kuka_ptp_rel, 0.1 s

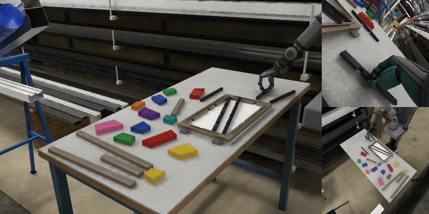R joints 68 50 36 112 -40 -2 -10, 465 -199 21, 1 0 -100, 100 2 1, 9, tips 13 27 105, 17 48 105, 3 49 105. Torso joints 580. Base. Camera -114 1218 575, 61 -69 -39, -76 -64 -4

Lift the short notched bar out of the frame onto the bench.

PTP_REL {A1 -0.14, A2 0.18, A3 -0.22, A4 -0.08, A5 -0.01, A6 -0.18, A7 -0.05}
GRIP(0.0)
